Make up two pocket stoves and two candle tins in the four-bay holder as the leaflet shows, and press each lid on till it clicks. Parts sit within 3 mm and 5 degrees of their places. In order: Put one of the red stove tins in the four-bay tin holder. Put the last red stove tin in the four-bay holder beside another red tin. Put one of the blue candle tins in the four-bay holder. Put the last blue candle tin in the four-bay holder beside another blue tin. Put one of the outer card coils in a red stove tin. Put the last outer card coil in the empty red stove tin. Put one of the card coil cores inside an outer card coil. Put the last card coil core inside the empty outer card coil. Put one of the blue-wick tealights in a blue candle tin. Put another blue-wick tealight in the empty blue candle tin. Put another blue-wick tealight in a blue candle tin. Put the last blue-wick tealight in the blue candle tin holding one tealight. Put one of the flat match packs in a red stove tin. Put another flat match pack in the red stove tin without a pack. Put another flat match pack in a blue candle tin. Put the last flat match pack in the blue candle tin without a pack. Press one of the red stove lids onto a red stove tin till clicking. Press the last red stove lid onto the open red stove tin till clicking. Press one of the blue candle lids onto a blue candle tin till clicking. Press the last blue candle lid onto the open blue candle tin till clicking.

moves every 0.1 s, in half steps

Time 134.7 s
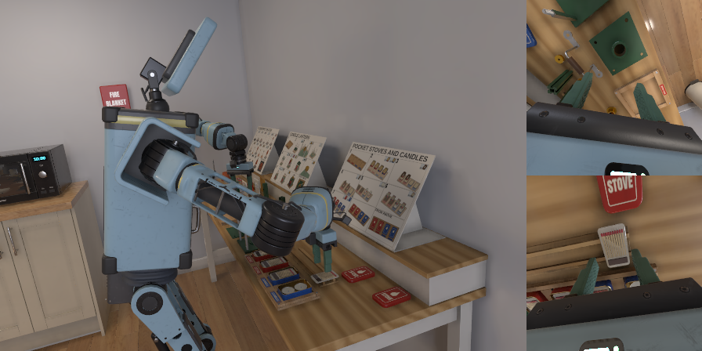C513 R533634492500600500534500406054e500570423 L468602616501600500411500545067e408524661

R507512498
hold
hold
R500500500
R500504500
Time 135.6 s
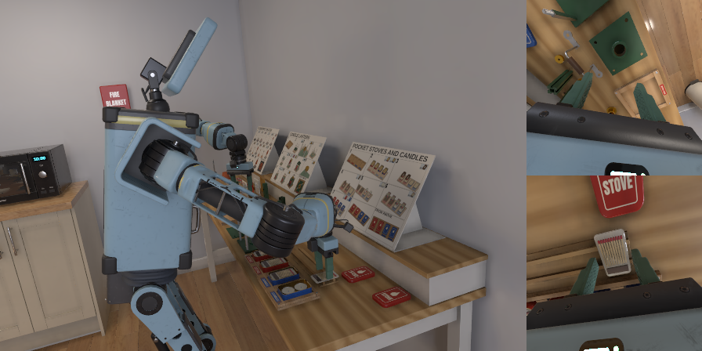C513 R534640492500600500531500405054e500571424 L468602616500600500411500545067e408525661

R500514500
R500508500
R500502500
hold
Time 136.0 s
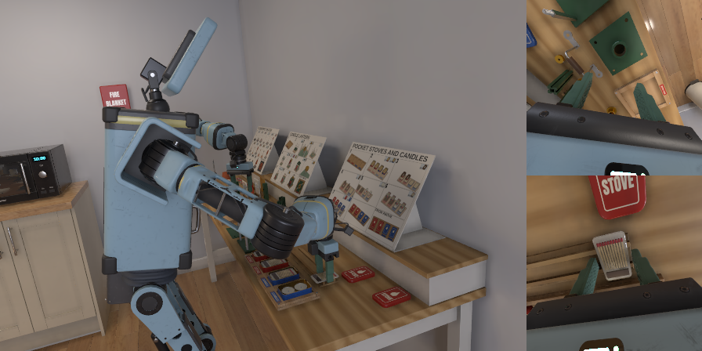C513 R534642492500600500531500405054e499572424 L468602616501600500411501545067e408525661

R500500500500500500487
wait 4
R500500500500500500494
hold
hold
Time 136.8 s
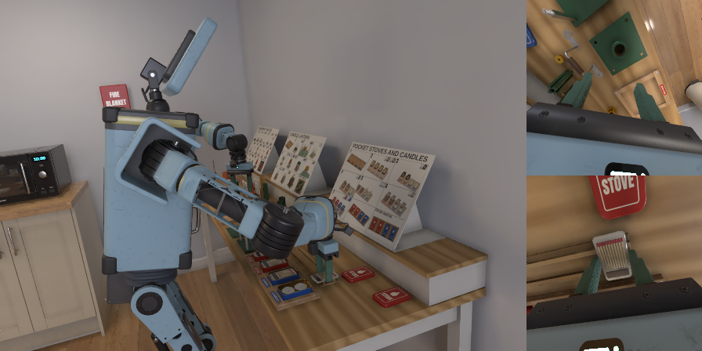C513 R534642491500600500531500405045e499572424 L468602616501600500411500545067e408525661

R498484499
R493466496
R471450480
R445446463
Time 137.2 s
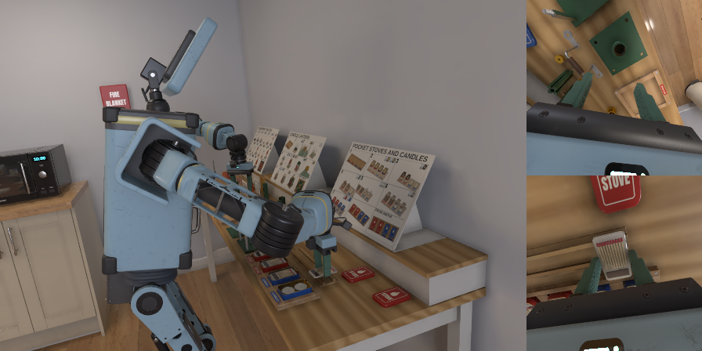C513 R531636490500600500531500405045e499570421 L468602616501600500411500545067e408525661

R422464448
R411486442
R418504448
R435514460
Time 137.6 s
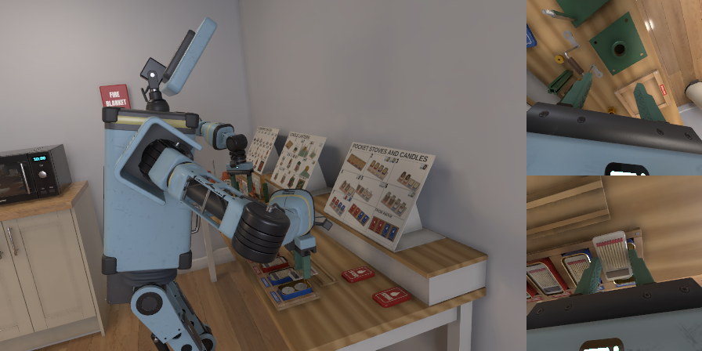C513 R515631478500600500531500405045e490565406 L468602616501600500411501545067e408525661

R458520474
R479518487
R493512496
hold
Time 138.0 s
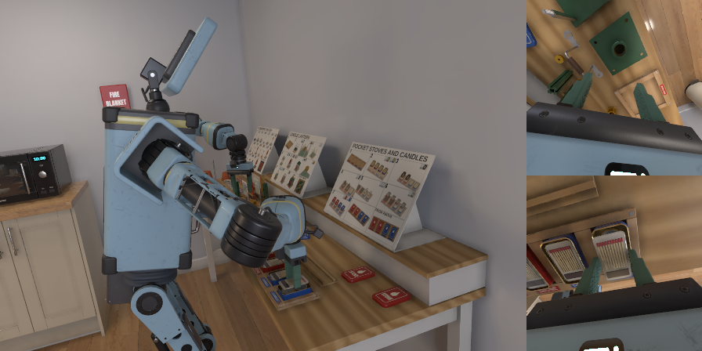C513 R509635475500600500531500405045e487564403 L468602616501600500411501545067e408525661

hold
hold
R501508498
R501514498
R501512498e501498503
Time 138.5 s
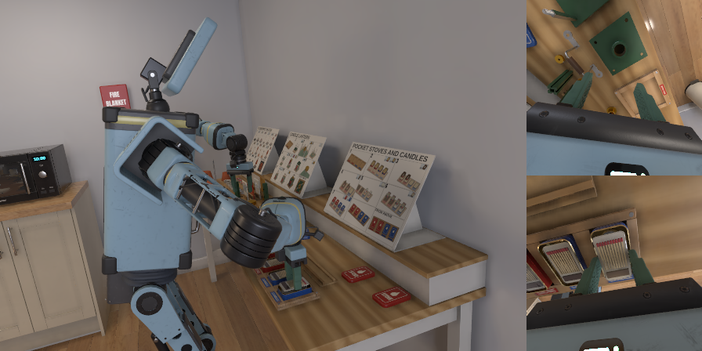C513 R509636474500600500531500405045e487565403 L468602616501600500411501545067e408525661

R500508500500502500510e504496501
R502504501501502498509
R498502499500500500500
R500498500
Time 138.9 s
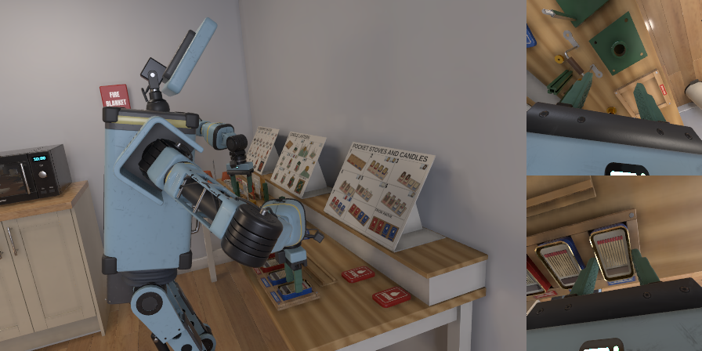C513 R509637474500600500531500405054e487564403 L468602616501600500411500545067e408525661

hold
hold
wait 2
R507484498
R521470494500500500513
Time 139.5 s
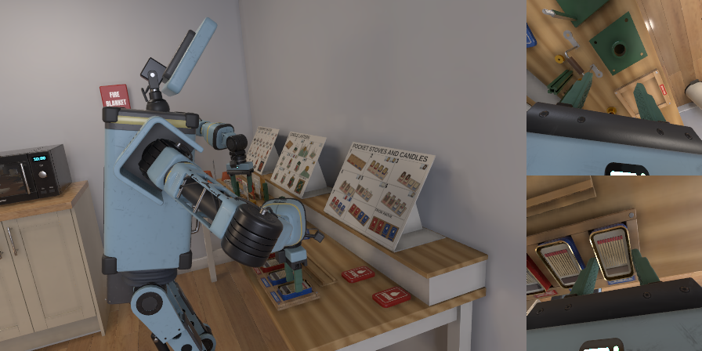C513 R509636474500600500531500405054e487564403 L468602616501600500411500545067e408525661

R557468485500498500500
R593476477
R614486471500498500500
R621496469
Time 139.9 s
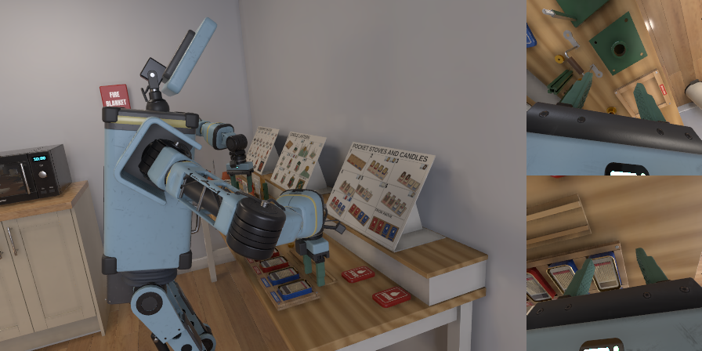C513 R527631470500600500532500405067e490561404 L468602616501600500411501545067e408525661

R622500468500496500500
R621500469
R621502469499498497500
R619506471499498497500
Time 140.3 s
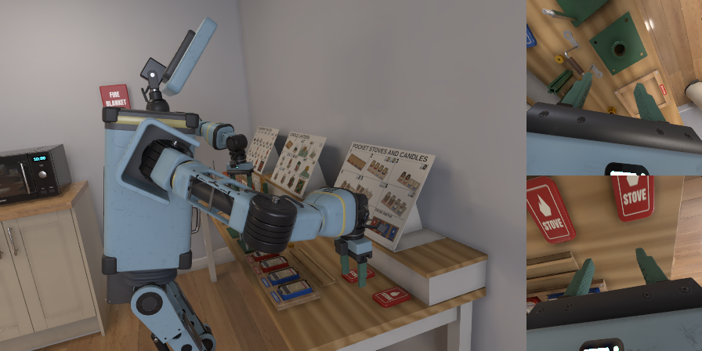C513 R550631465499600500534501406067e497562413 L468602616501600500411500545067e408525661

R603514474e539502561
R583522478499498497500e534502559
R551526485499498497500e522506543
R521528492
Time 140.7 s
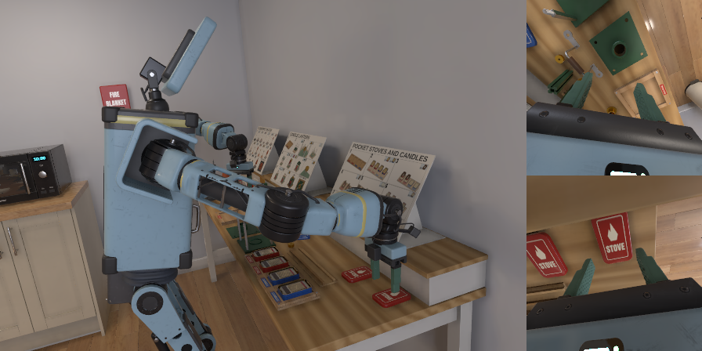C513 R571635459499600500535501406067e504563425 L468602616501600500411500545067e408524661

R507516498
R502504501
hold
hold
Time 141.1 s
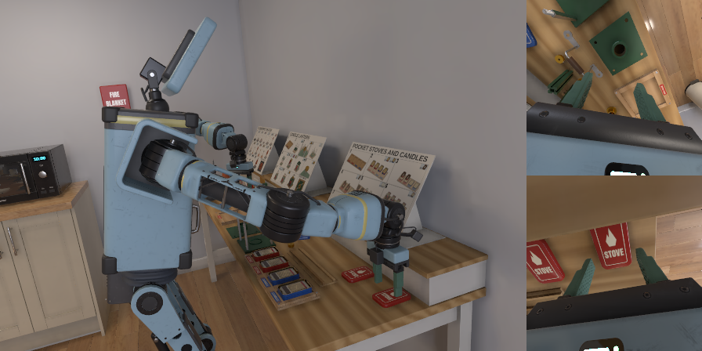C513 R572637459500600500535500406067e504564426 L468602616501600500411501545067e408524661

hold
hold
R500516500500502500500
R498530499500504500500
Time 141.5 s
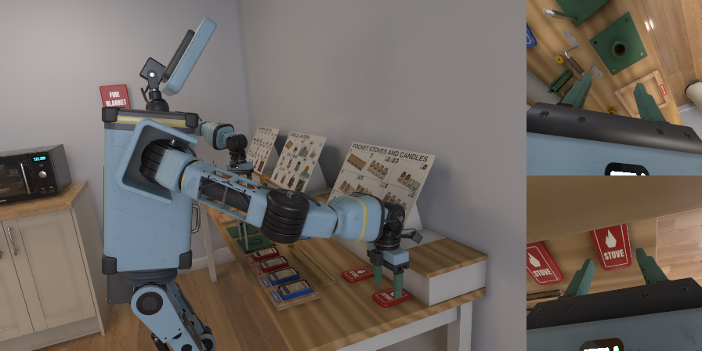C513 R572639459500600500534500406067e504565427 L468602616501600500411501545067e408524661

R498534499
R500526500
R500518500
hold
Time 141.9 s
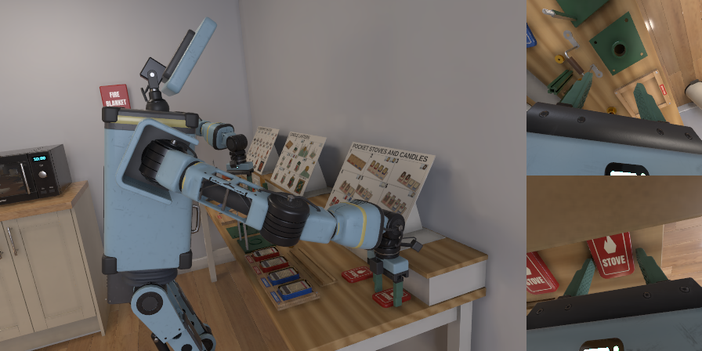C513 R571644459500600500534500406067e504567429 L468602616501600500411500545067e408524661

R500502500
R500502500500500500484
hold
hold
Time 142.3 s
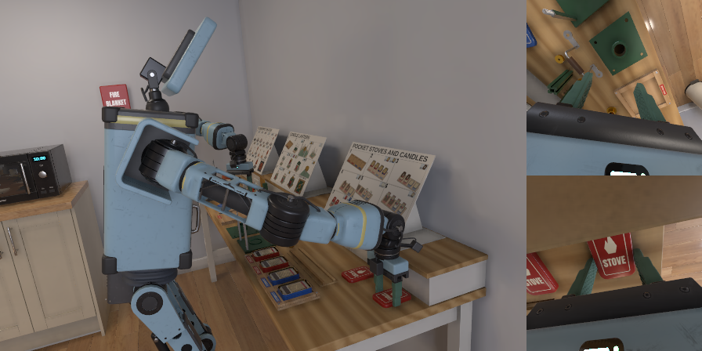C513 R571644459500600500534500406059e504568429 L468602616501600500411500545067e408524661

hold
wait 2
R499482502500502500490
R496460505
R477440518500500500500
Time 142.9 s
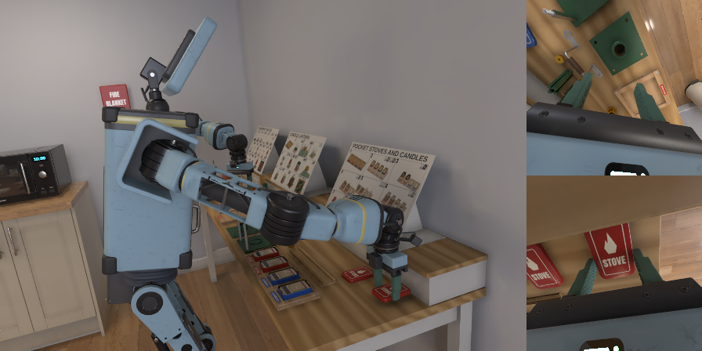C513 R571639460500600500533500406059e504566427 L468602616501600500411500545067e408524661

R449434536
R424452553
R407478567
R401496573e487502481
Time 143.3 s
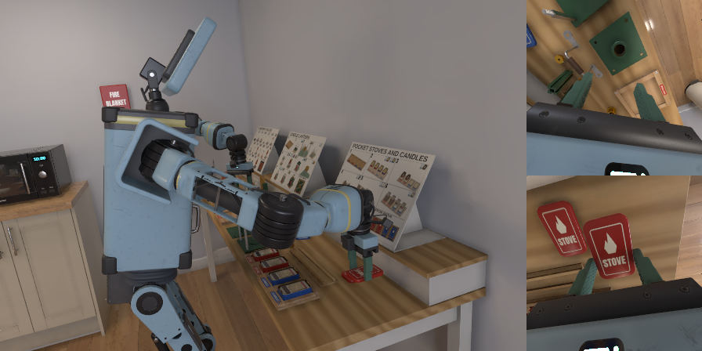C513 R554630472501600500533499406059e500564418 L468602616500600500411500545067e408524661

R401498573501502503500
R400500575
R398502575
R398500575
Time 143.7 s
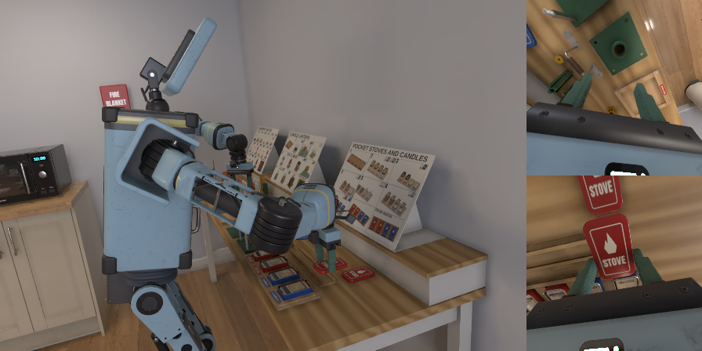C513 R532630487500600500532500405059e499566418 L468602616501600500411500545067e408524661

R401500573500502500500
R401500573
R401500573e511528544
R402500571e511530552
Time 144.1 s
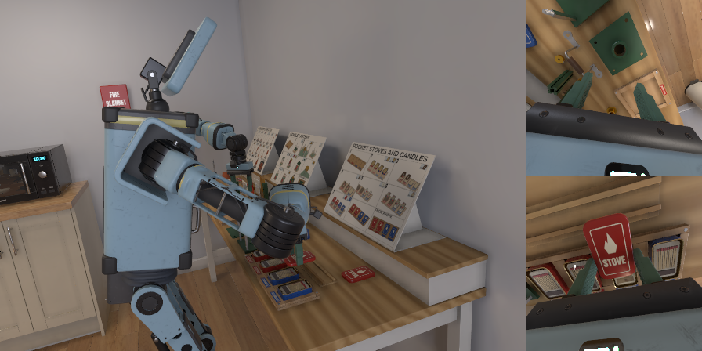C513 R510630503500600500531499405059e500572425 L468602616500600500411500545067e408525661

R404500570e509534557
R415506561
R432512550
R459518531501502503500
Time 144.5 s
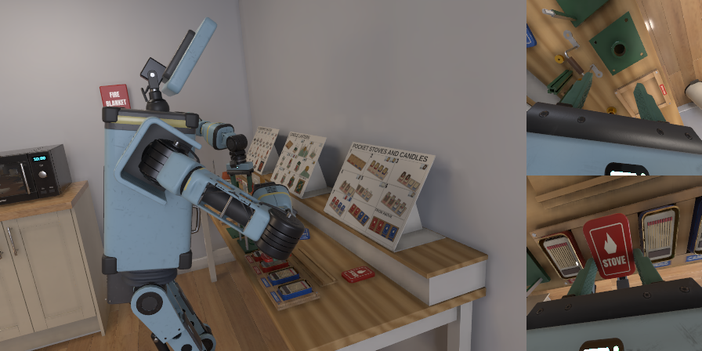C513 R495631514500600499532499405059e500580437 L468602616501600500411500545067e408525661

R484522512
R497514501
R500504500
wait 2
R498506499499498497500
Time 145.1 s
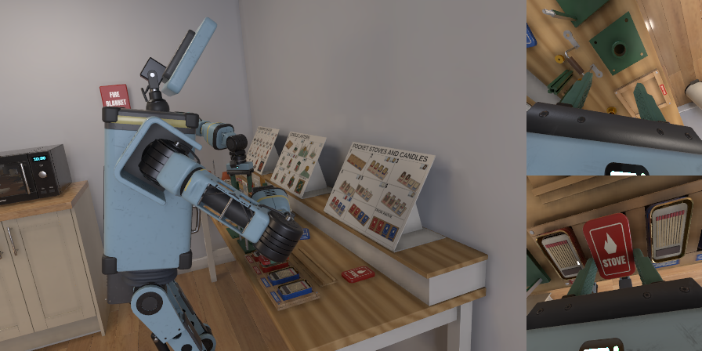C513 R492634515499600500531500405059e499582439 L468602616501600500411501545067e408525661

R497514497
R497520497
R499520497
R500514500
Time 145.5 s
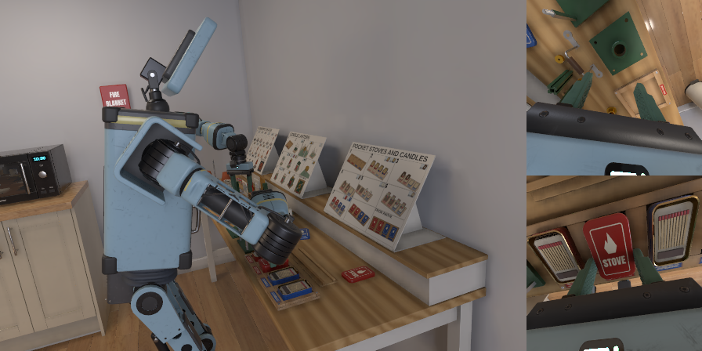C513 R492638515500600499531499405059e498583438 L468602616501600500411500545067e408525661

R500508500
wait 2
R500508500
R500514500
R500520500
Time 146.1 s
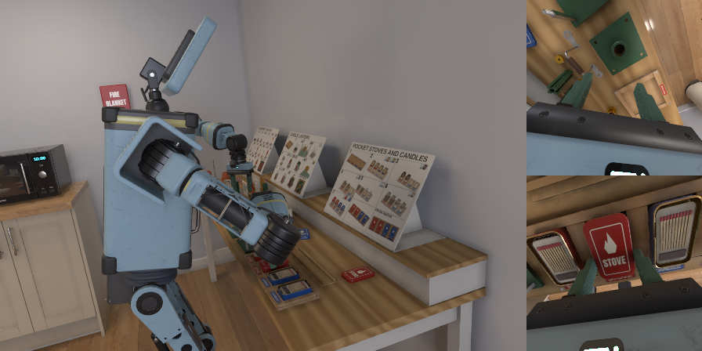C513 R492639515501600500531500405059e498583438 L468602616501600500411501545067e408525661

R500524500
hold
hold
R500514500
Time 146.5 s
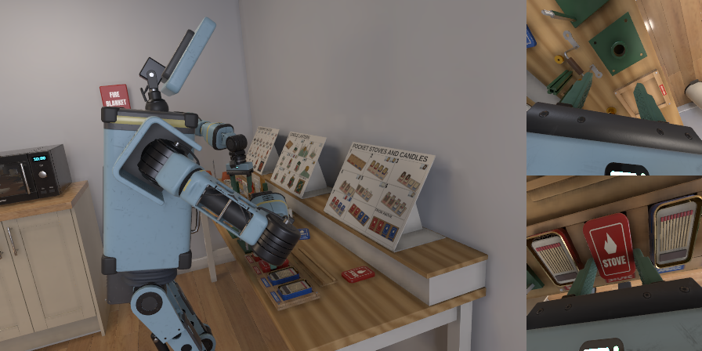C513 R492639515501600500531499405059e498583439 L468602616500600500411500545067e408525661

R500506500500500500510
R500504500500500500509
R500500500
R500496500
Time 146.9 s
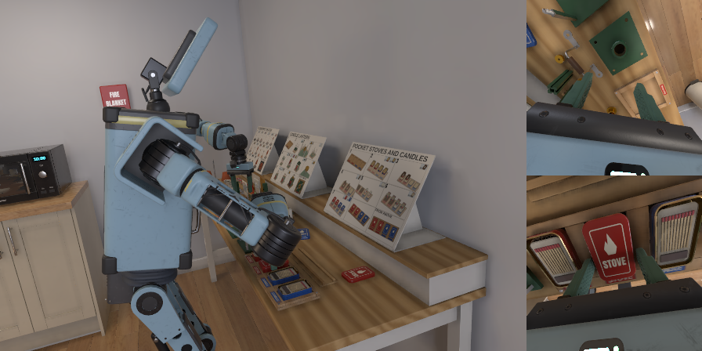C513 R492640515501600499531499405068e498584439 L468602616501600500411501545067e408525661

hold
hold
hold
R500484500
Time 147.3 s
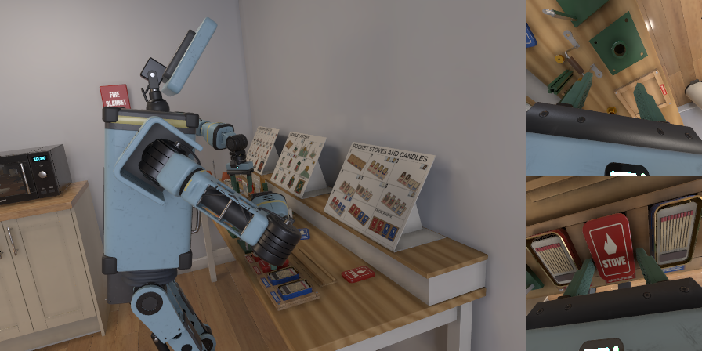C513 R492639515501600499531499405068e498584438 L468602616501600500411501545067e408525661

R508466496
R542460486
R579468475e519456473
R603480468499498502500
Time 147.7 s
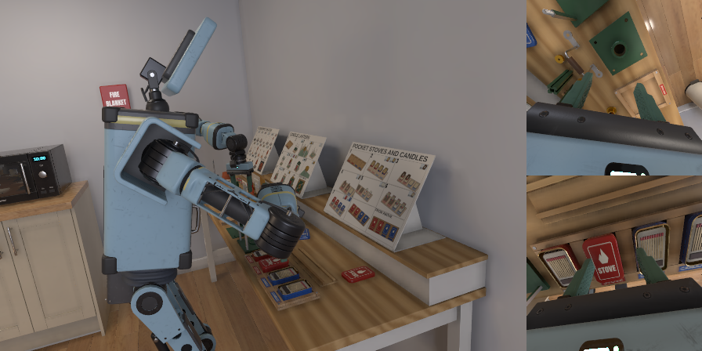C513 R501632512501600500531499405068e501578435 L468602616501600500411501545067e408525661

R612492465
R613500463
R613500463
R613500463
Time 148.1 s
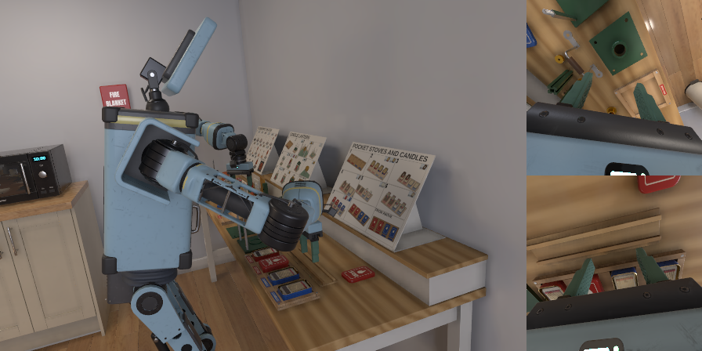C513 R525631505500600499532500405068e503571431 L468602616501600500411500545067e408525661

R612502465500498500500
R612504465
R610508466
R594514469
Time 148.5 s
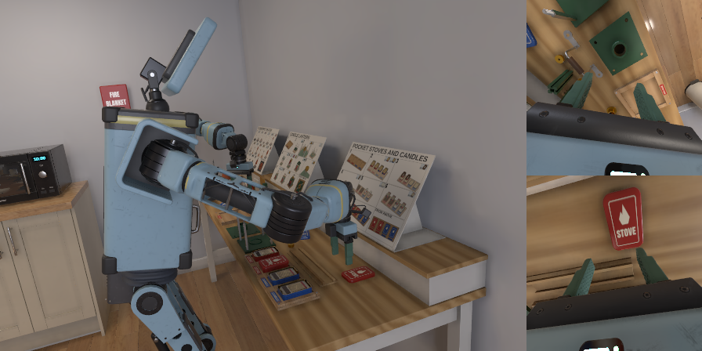C513 R549632497499600500533500406068e506568435 L468602616501600500411501545067e408524661

R574520478501498498500
R547524486
R521522494
R505514497
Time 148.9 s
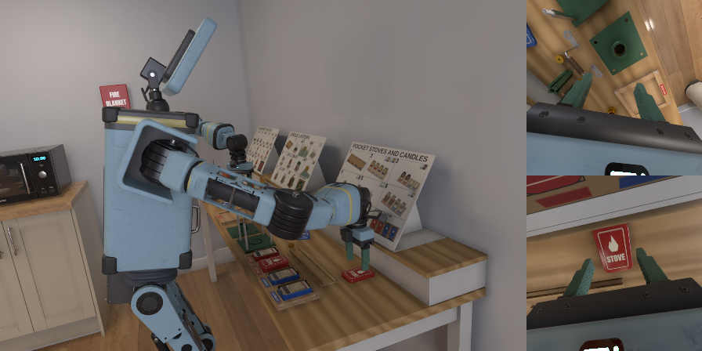C513 R561636494499600500534500406068e507569440 L468602616501600500411500545067e408525661

hold
R500502500
hold
R500504500
R499518502500504500500e501500504
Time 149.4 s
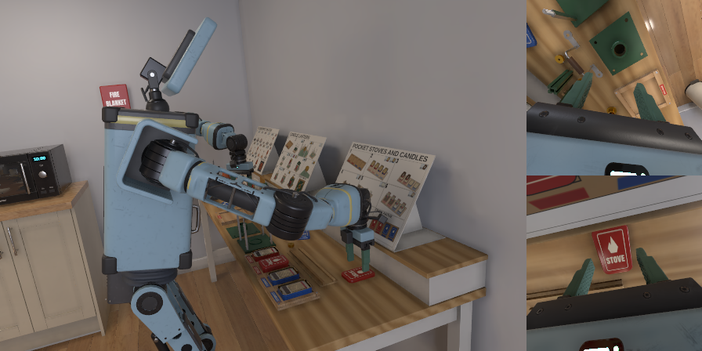C513 R561637494500600500534500406068e507569440 L468602616501600500411501545067e408524661

R497532501500506500500
R498534499
R499530497500502500500
R500518500
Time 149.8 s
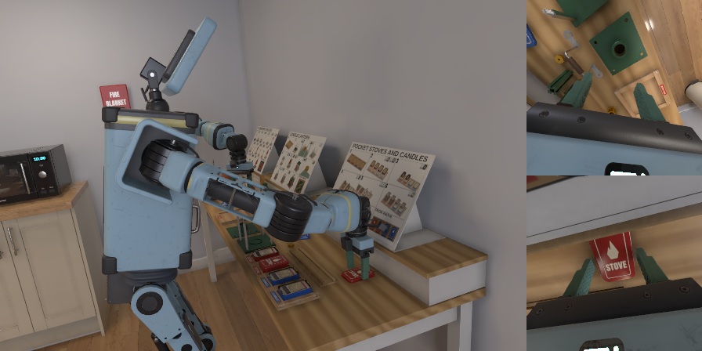C513 R560643494500600500531500405068e507571441 L468602616501600500411500545067e408524661

R502508501
hold
R500502500
R497502501500500500483
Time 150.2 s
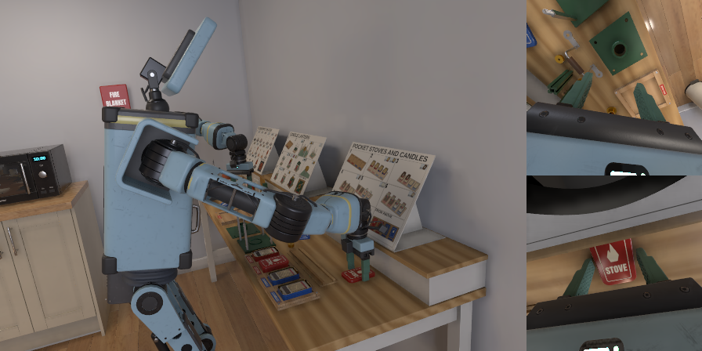C513 R561644494500600500531500405068e507571442 L468602616501600500411501545067e408524661

hold
R500500500
hold
hold
hold
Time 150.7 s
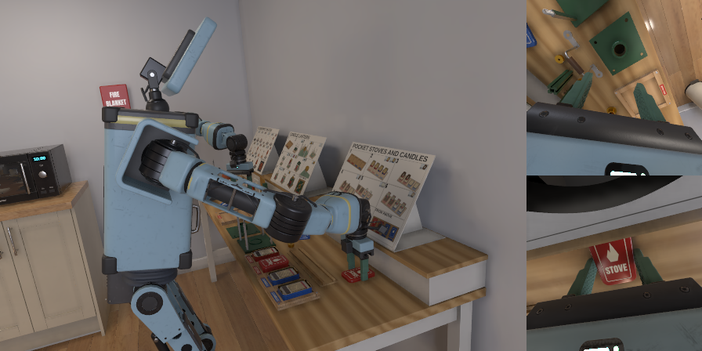C513 R560645494500600500531500405059e506572442 L468602616501600500411500545067e408524661

R500482500
R495460503
R474440517
R448434532
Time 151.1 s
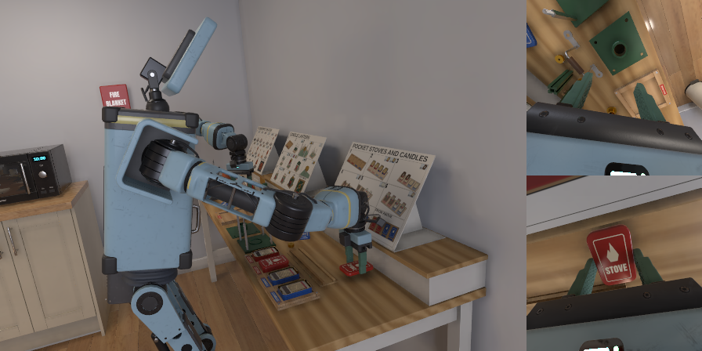C513 R559639494500600500531500405059e507569439 L468602616501600500411500545067e408524661

R422450548
R403478559
R395496565e498514508
R395498567e499516516
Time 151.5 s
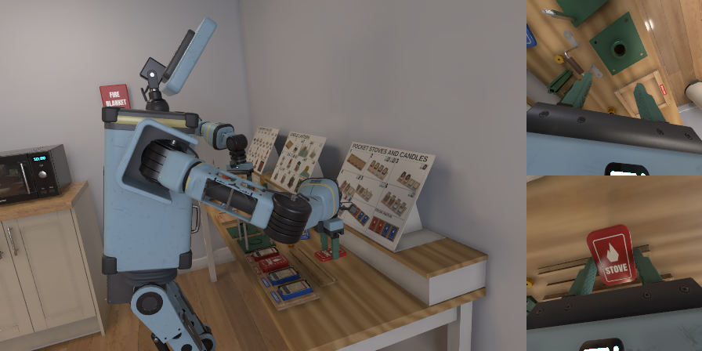C513 R539631507500600500531500405059e506570437 L468602616500600500411500545067e408525661

R393498566e498520527
R395500565
R395500565
R395500565
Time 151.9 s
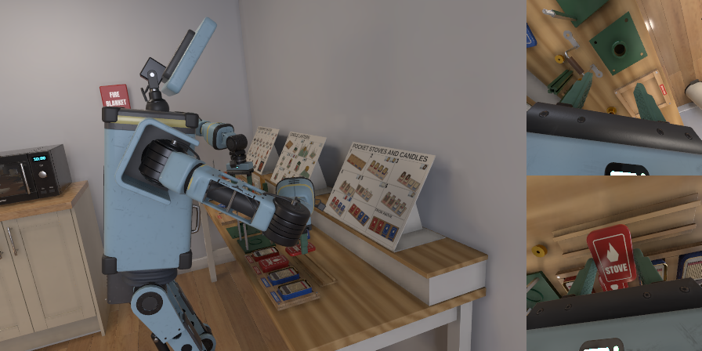C513 R519630519500600500531500405059e505575444 L468602616501600500411501545067e408525661

R395500565
R398502562
R411506555
R427512544e490520549
